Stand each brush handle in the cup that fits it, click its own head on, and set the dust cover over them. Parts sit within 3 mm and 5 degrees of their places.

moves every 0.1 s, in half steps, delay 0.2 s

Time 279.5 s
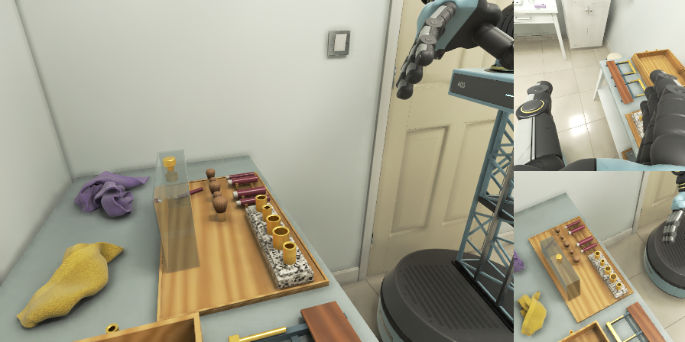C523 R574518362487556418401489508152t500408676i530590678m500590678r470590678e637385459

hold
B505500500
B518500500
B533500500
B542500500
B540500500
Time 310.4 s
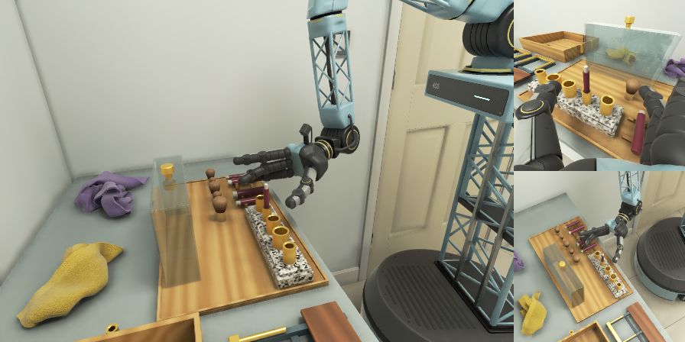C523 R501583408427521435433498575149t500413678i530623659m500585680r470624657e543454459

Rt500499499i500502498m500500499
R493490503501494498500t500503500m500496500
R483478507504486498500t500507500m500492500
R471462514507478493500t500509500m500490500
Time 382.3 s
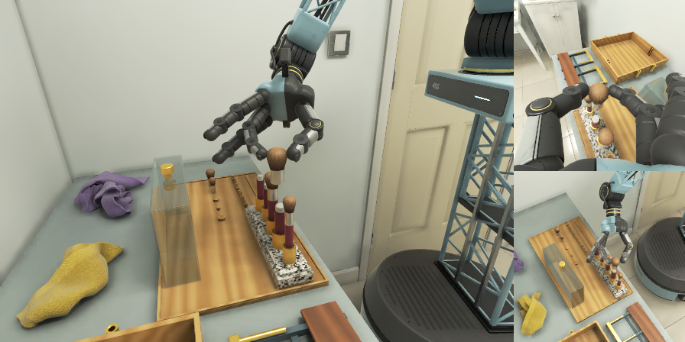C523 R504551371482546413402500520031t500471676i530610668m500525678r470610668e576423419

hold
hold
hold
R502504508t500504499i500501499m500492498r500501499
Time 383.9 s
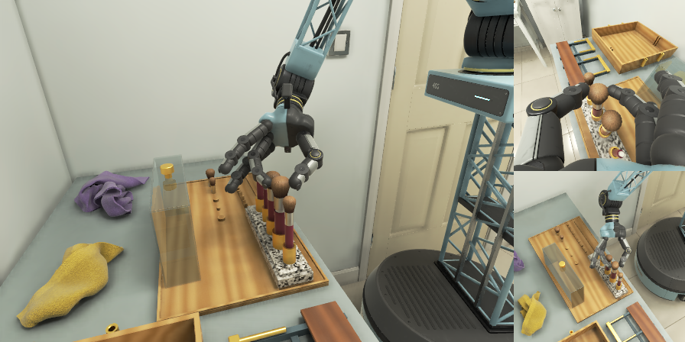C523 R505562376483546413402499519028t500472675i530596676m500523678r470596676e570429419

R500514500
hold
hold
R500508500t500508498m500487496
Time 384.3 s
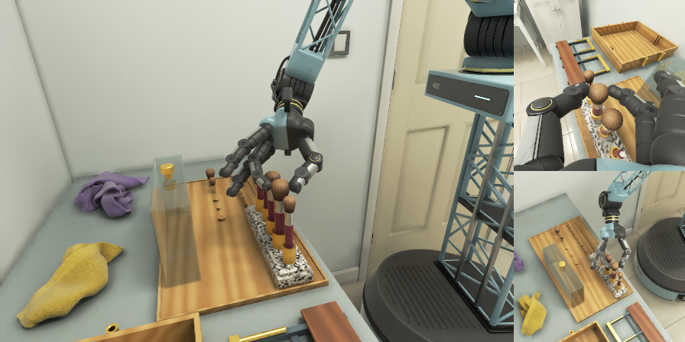C523 R505563376483545413402499519028t500472675i530595676m500523678r470595677e569430419

R502504501t500501500m500499500
Rt500499500m500501500
hold
Rt500499500m500500499
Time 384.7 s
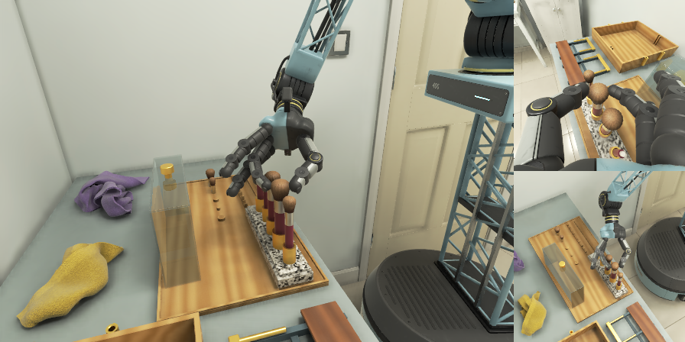C523 R505563376483546413402500519031t500471676i530595676m500525679r470595677e569430419

Rt500499500
R500500500t500495500i500502499m500504500r500502499
Rt500494500i500515492m500507500r500516491
Ri500519489r500520488
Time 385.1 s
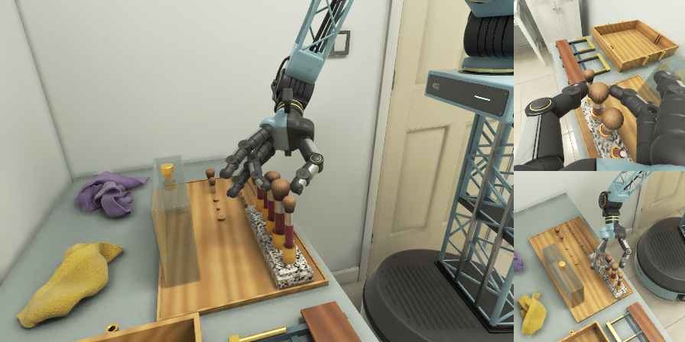C523 R505564376483546413402500519035t500469676i530595676m500527678r470595676e569430419

R501488506t500498500i500519488m500503500r500520488
R502474511t500501500i500516489r500514490
R503464514t500502500i500511491m500499500r500510492e517476507
R503464514i500507494r500506495
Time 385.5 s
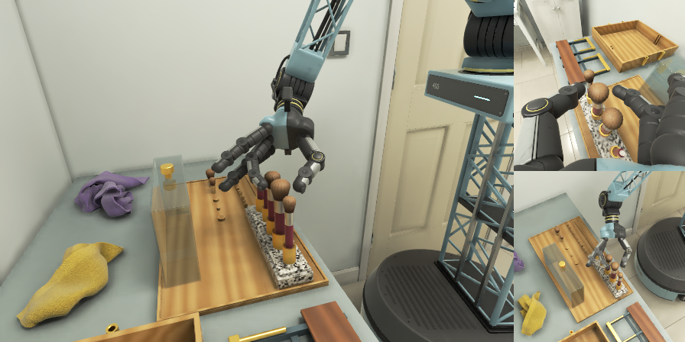C523 R505561377483546413402500519045t500464676i530617663m500532678r470619662e570428420

R502476508r500505496
Ri500502498r500505496
Rr500504496
hold
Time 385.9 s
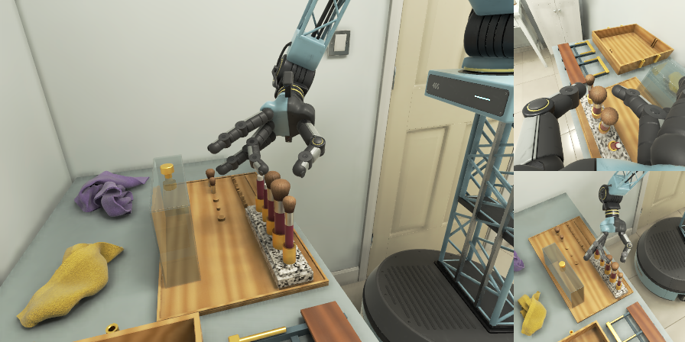C523 R505556379483546413402499519042t500466676i530624657m500532678r470622659e573425421

Rt500501500m500499500
R489496509500508500500t500504500m500495500r500503497
R475494519502520501500t500508500m500492500
R459494535503530502500t500510500m500494500
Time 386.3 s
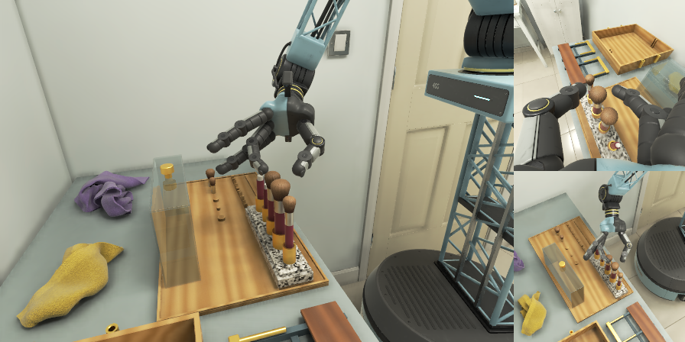C523 R504556379481546413402500521040t500467676i530624657m500530678r470621660e573424421

R448498547506540502500t500505500m500495500
R437508566507548500500t500505500m500495500e511492495
R437522580507552500500t500503499i500499501m500494498r500503497e502504490
R440540590507550500500t500501500i500501500m500499500r500504496e488520489
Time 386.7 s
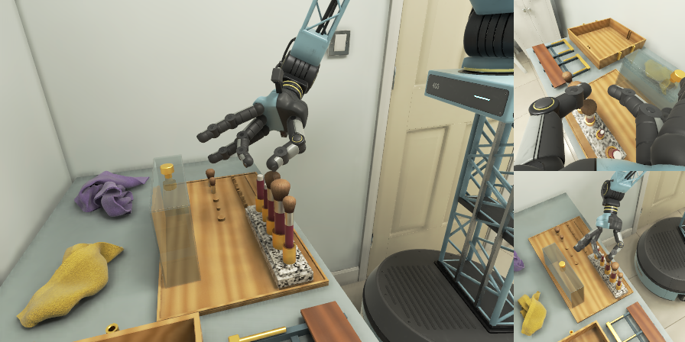C523 R493556389458549423411498546025t500475676i530624657m500523678r470621660e575422422

R447552594507546500500t500501500m500498500r500504496e479530488
R451558595507544500500t500506498i500496504m500491497r500502498e473538486
R454558595507542500500t500501500i500499501m500500501r500504496e470544484
R454560595507542500500m500502501r500503497e468548483
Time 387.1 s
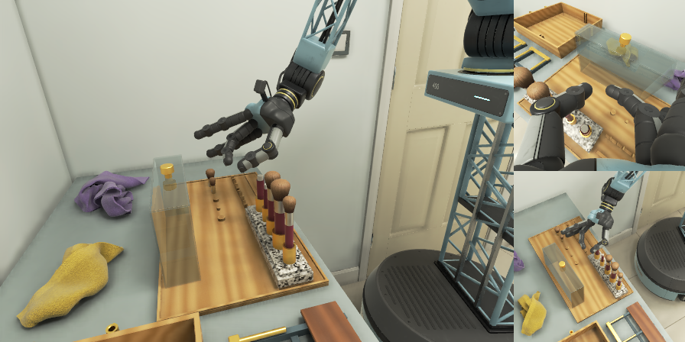C523 R481566409436552443432495573018t500477675i530625657m500518677r470620661e571428420

R454560595507542500500i500502498r500503497e469552481
R461560595507546500500t500499501e473554476
R472562597508548498500r500503497e477556470
R489560590507548497500r500503497e487554459
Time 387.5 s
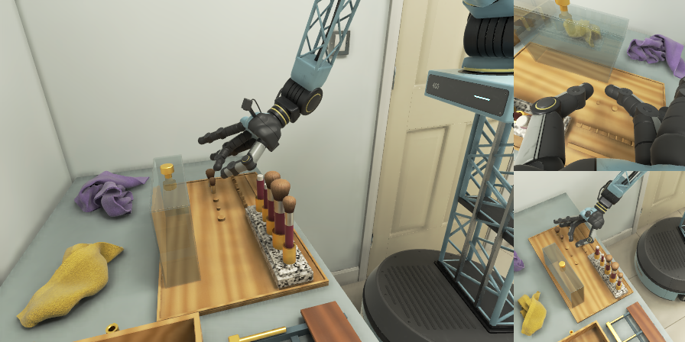C523 R471578430423554467456492590019t500478675i530624657m500520678r470618663e564438418

R505560577507546497500
R511558551506534499500r500505496
R506554526503520499500
R502538511
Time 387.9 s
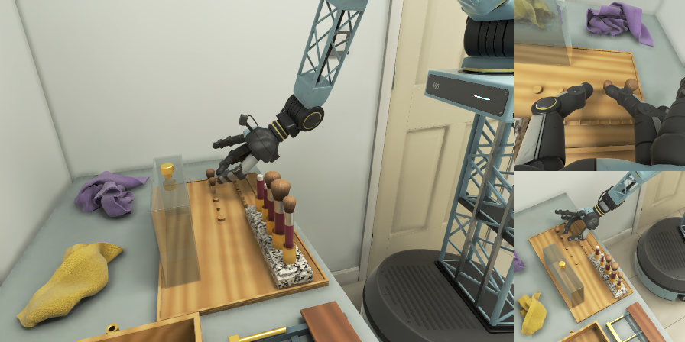C523 R470590446418557493484489598020t500477676i530625657m500520678r470616664e561449411

Rr500505496
Rr500504496
R501500498
Rr500504496
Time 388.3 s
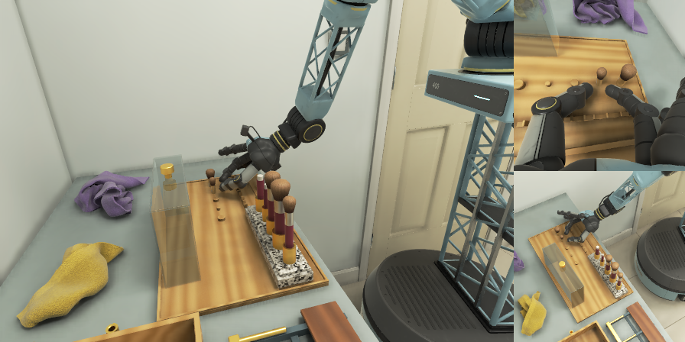C523 R470595448418557496488489599020t500477676i530625657m500520678r470622660e559453409

hold
R497500501503500499500
R490502500e502506490
R486504500503500499500
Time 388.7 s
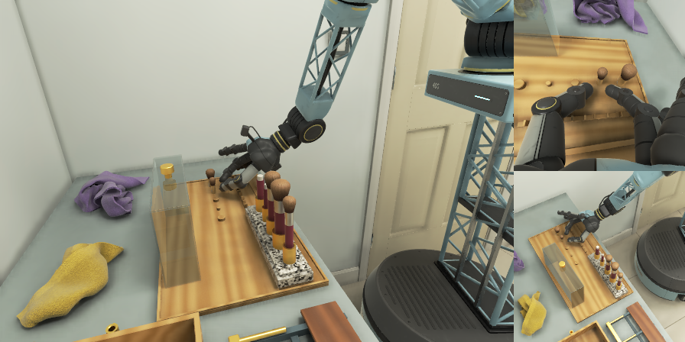C523 R470595448418557497488488599020t500477676i530625657m500520678r470621660e559453409

R481506499
R478508500r500505496
R477510501
R478510500r500503497
